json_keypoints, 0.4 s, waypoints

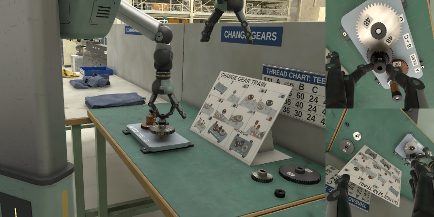R 375 -398 421, 0 0 -100, 0 100 0, 126, tips 0 -75 145, 23 74 147, 0 74 147, -23 74 147. L 444 -138 110, 1 0 -100, -30 95 -1, 22, tips 0 21 144, 23 -89 140, 0 -18 146, -23 -84 143. Base. Camera -683 -658 450, 88 41 -25, 42 -91 2
{"right": {"points": [375.3, -398.1, 541.5, 375.0, -470.8, 421.3, 375.0, -324.7, 421.7], "thumb": [0.0, -75.3, 145.1], "index": [23.0, 73.6, 146.7], "middle": [0.0, 73.6, 146.7], "ring": [-23.0, 73.6, 146.7]}, "left": {"points": [442.6, -137.4, 229.6, 437.6, -117.8, 109.5, 450.2, -157.6, 109.7], "thumb": [0.0, 20.9, 144.3], "index": [23.0, -88.7, 140.3], "middle": [0.0, -18.5, 146.1], "ring": [-23.0, -84.3, 142.9]}, "base": [0.0, 0.0, 0.000]}

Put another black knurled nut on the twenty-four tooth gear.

{"right": {"points": [375.9, -397.9, 542.0, 375.6, -470.6, 421.8, 375.5, -324.5, 422.1]}, "left": {"points": [441.9, -136.7, 228.9, 448.6, -124.3, 109.0, 437.1, -149.5, 108.9], "thumb": [0.0, 15.9, 143.3], "index": [23.0, -88.8, 140.4], "middle": [0.0, -10.6, 144.0], "ring": [-23.0, -85.3, 141.9]}}
